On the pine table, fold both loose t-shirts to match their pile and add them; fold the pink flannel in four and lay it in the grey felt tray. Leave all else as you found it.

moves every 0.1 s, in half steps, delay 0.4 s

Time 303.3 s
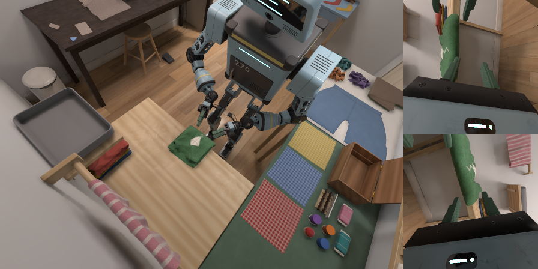C561 R526734396462503408497400497049e516706512 L552744381411533468532594510049e675709407

L521468471494486515500e512486453
L522466476493488518500e511486459
L520462480492490519500e511486464
L518462484495494519500e510486467
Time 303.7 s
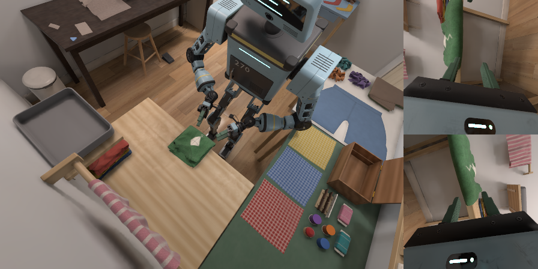C561 R526734396462503408497400497049e516707512 L557740375414528456527596508049e679707395

L514466489496496518500e508488471
L512472493497498515500e506490478
L511476494497498512500e505492484
L508482497497498510500e504494489
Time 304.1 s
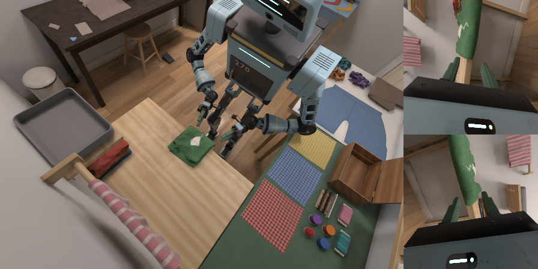C561 R526734396462503408497400497049e516706512 L562733371415514449513599505049e681704387

L504490499499500506500
hold
hold
R500504497500500500503 L487512500500500500504
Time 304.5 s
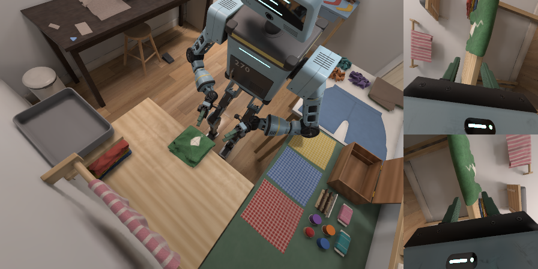C561 R526734396462503408497400497049e516706512 L564727369415504448503600503049e683702383

R498506494500500500508 L474526502500500500508
R497508492 L464536502
R496508491500500500504 L460538500500500500504
R497508490 L459532499
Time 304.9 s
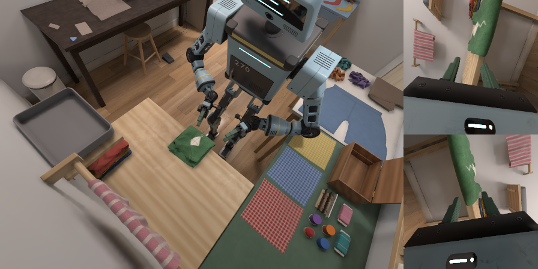C561 R526735395462503408497400497051e516707512 L564728369415504448503600503049e682703383

R495506486 L459524496
R490502477 L458512487
R486500465 L455504481500500500500
R480500455 L455500474
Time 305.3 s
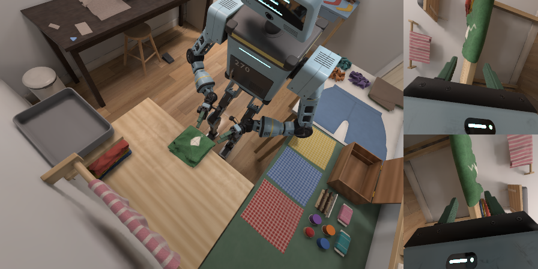C561 R526737393462503408497400497061e516707510 L555735370415503448502600502061e673708385

R477500450 L457500473
R480498457 L465498477
R487498470501500502495 L475498484502500499495
R495498484 L488498491
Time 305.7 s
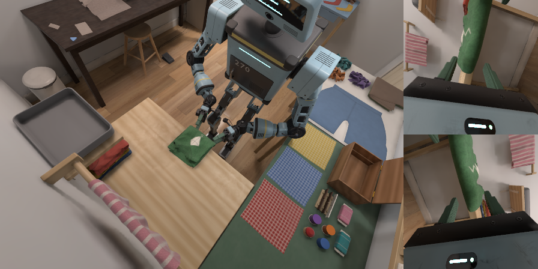C561 R523737386462503408498400497061e516709504 L546737366415503448502600502061e665710385

R498498494500500500495 L496498498500500500495
hold
R498498501498500501495 L500498500498500501495
hold
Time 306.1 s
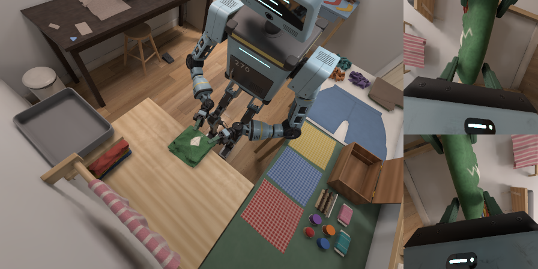C561 R520736379462503408498400497056e516710499 L540736362415503448502600503056e660711384

R500498500498500501495 L500498500498500501495
R500498500 L500498500
R500498500500500500495 L500498500498500501495
hold
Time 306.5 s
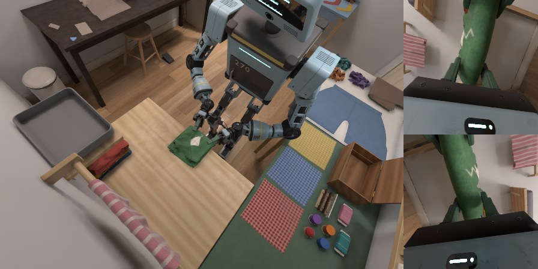C561 R520736379462502408499400498046e516710499 L540736362415502448502600502045e660711384

R500498500500500500495 L500498500500500500495
hold
R500500500498500501495 L500500500500500500495
hold
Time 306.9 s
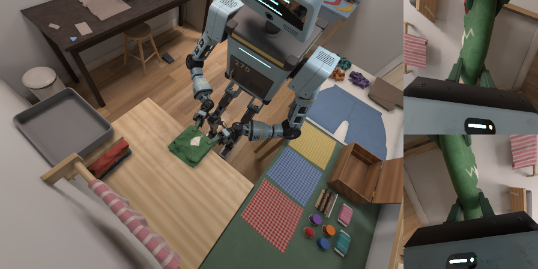C561 R520736379462502408499400498036e516710499 L540736362415501448501600501036e660711384

R500500500500500500495 L500500500500500500495
hold
R500500500500500500495 L499502498500500500495
hold
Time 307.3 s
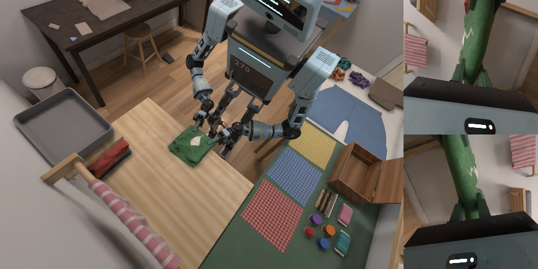C561 R520736379462501408499400499026e516710499 L540735362415501448501600501026e660711384

R500500500500500500495 L499500498500500500495
hold
R500500500500500500496 L499500498502500499496
hold
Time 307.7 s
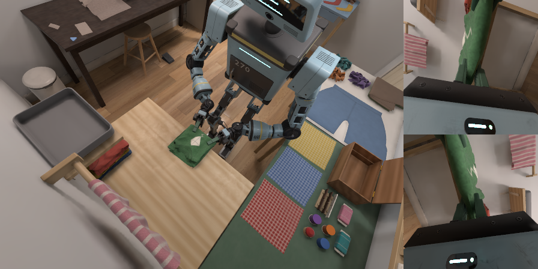C561 R520736379462501408499400499017e516710499 L540735362415501448501600501017e660711384

R500496500 L500496500500500500497
R500488500 L500488500
R500480500500500500497e492496503 L500480500
R500472500e491496504 L500472500
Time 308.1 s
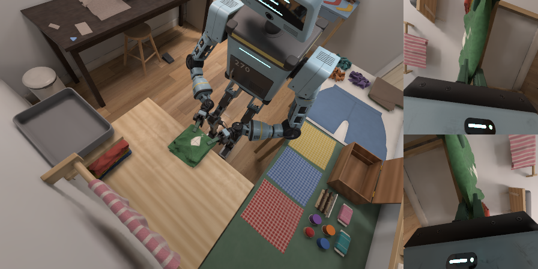C561 R520735379462501408499400499011e516710499 L540735362415502448501600501011e660711384

R495458496500500500497e491496504 L496460495498500501497
R492446489498500501500e490496500 L492446489e500496487
R484432482497500502500e485496494 L485432481497500502500e495494481
R480424477495500504500e480494487 L481422475496500505500e489496478
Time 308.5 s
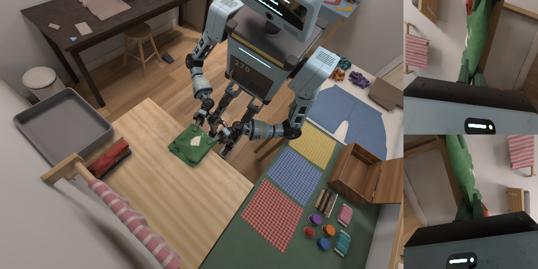C561 R520732379462501408499400499011e515709500 L540731362415501448501600501010e661711384

R478422474495500506500 L477420473495500506500e482496476
R477424473495500506500 L475424474494500505500e479494473
R477426473494500505500 L477428473494500505500e475494471
R475426471492500506500 L474428469493500508500e473492471
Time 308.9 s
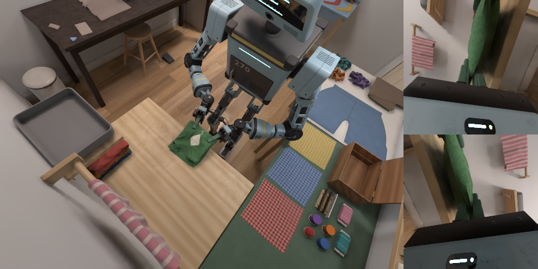C561 R517718376462499408500400501010e512708499 L537718358415499448499600499009e660710380

R475432471490500507500 L474430469493500508500
R475432471490500507500 L473432471492500506500
R473436471493500508500 L475436471492500506500
R473436471493500508500 L474434469492500509500
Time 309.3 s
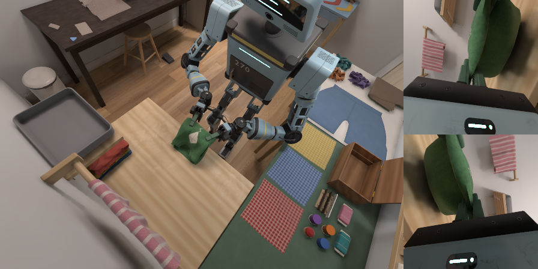C561 R512702370462494408505400505010e507707493 L532702352415493448495600494009e655709374

R475438471490500507500 L474436469492500509500
R474440472490500507500 L475440471492500506500
R476448475492500506500 L478448474492500506500
R481458479494500505500e478486474 L481458479494500505500e476486475
